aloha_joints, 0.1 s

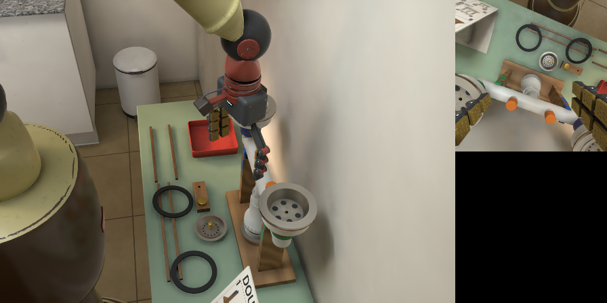R joints 6 1 33 102 0 44 -30, 507 -49 348, -1 0 -100, -40 92 0, 125. Torso joints 419. Camera 351 -675 1011, 15 69 -71, 98 -19 2
[0.107, 0.010, 0.577, 1.789, 0.004, 0.769, -0.522, 0.95, 0.419]

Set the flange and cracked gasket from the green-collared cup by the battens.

[0.183, 0.062, 0.534, 1.704, -0.002, 0.843, -0.508, 0.95, 0.419]
